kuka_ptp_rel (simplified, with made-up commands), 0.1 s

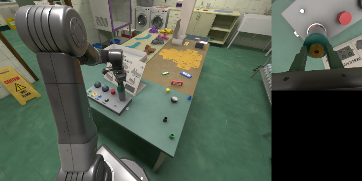R joints 53 35 82 0 63 -119, 308 -442 179, 0 0 -100, 91 -41 0, 39. Torso joints 472. Base. Head -52 45. Camera -119 -66 696, 43 -56 -71, -79 -62 0

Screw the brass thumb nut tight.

PTP_REL {A1 0.05, A2 0.01, A3 -0.09, A4 -0.05, A5 0.13, A6 -7.78}
